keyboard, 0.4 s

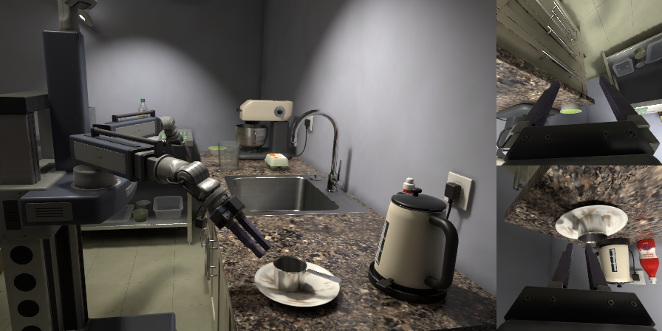R 46 387 771, 72 62 -33, 49 -11 87, 24. L -358 436 1972, 19 82 54, -95 0 33, 80. Camera 1396, 1 24 97, 100 -3 0

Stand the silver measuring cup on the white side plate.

R> a22 r8 w10 k1 l2
